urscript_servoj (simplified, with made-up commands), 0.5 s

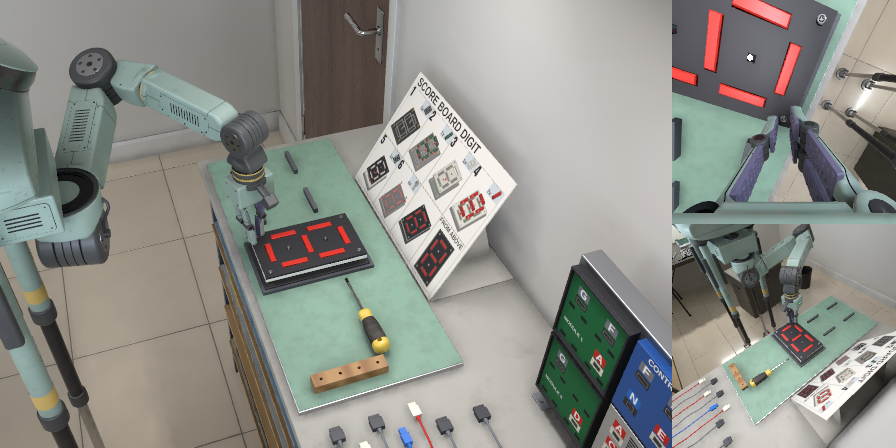R joints -77 109 78 131 68 87 16, 567 43 66, 0 0 -100, -95 -32 0, 15. Torso joints 618. Base. Camera 333 -1082 1115, 26 69 -67, 94 -34 0
servoj([-1.3412, 1.8993, 1.3549, 2.2881, 1.1850, 1.5115, 0.2763])
rq_move(224)
set_torso([0.618])
set_base([0.000, 0.000, 0.0000])

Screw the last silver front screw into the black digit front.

servoj([-1.3389, 1.9099, 1.3510, 2.3021, 1.1755, 1.5017, -0.9488])
